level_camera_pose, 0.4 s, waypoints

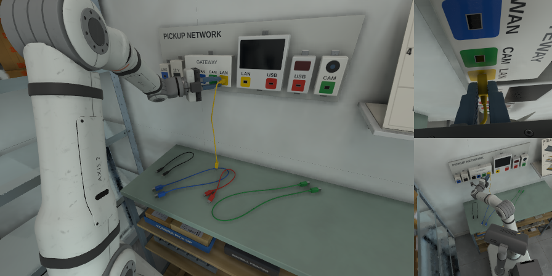R 33 159 702, 95 -1 32, -1 -100 0, 12. Base. Camera 549, -2 49 87, 100 4 0
R508540425595499532499400500012 B500500500

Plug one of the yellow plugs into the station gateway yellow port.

R508540425595499532499400500027
